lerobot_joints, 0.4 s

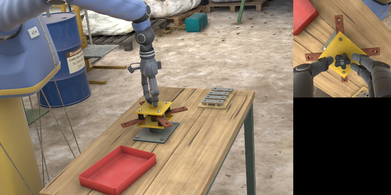R joints 115 39 -125 117 -65 9 54, 679 -220 155, 0 0 -100, -35 94 0, 48, tips 0 -36 177, 15 35 178, -15 35 178. Torso joints 730. Base. Camera 975 -1810 816, -18 91 -37, 98 15 -12
{"j1.pos": 115.2, "j2.pos": 38.8, "j3.pos": -125.2, "j4.pos": 117.1, "j5.pos": -65.1, "j6.pos": 8.8, "j7.pos": 53.6, "grip.pos": 32, "thumb_x.pos": 0.0, "thumb_y.pos": -36.0, "thumb_z.pos": 176.8, "index_x.pos": 15.2, "index_y.pos": 34.6, "index_z.pos": 178.0, "middle_x.pos": -15.2, "middle_y.pos": 34.6, "middle_z.pos": 178.0, "t1.pos": 729.6, "forward.pos": 0.0, "left.pos": 0.0, "turn_left.pos": 0.0}

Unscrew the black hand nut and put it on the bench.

{"j1.pos": 115.2, "j2.pos": 38.9, "j3.pos": -125.2, "j4.pos": 117.1, "j5.pos": -65.0, "j6.pos": 8.8, "j7.pos": 53.6, "grip.pos": 17, "thumb_x.pos": 0.0, "thumb_y.pos": -23.7, "thumb_z.pos": 176.8, "index_x.pos": 15.2, "index_y.pos": 22.6, "index_z.pos": 178.0, "middle_x.pos": -15.2, "middle_y.pos": 22.6, "middle_z.pos": 178.0, "t1.pos": 729.6, "forward.pos": 0.0, "left.pos": 0.2, "turn_left.pos": 0.0}
